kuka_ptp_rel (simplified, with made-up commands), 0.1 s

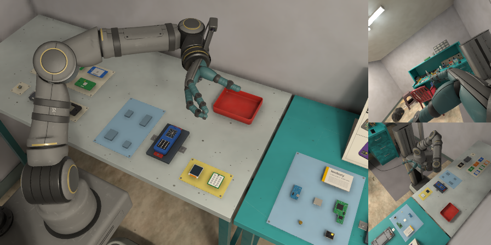R joints -30 47 -77 86 140 -95 -3, 318 -297 451, -28 -95 -16, -96 27 10, 81, tips 13 -10 103, 18 89 104, 3 90 105. Torso joints 574. Base. Camera -122 -498 962, 53 36 -77, 49 -87 -7

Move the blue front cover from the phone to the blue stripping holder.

PTP_REL {A1 1.62, A2 -1.53, A3 5.14, A4 2.32, A5 -1.11, A6 2.80, A7 -1.84}
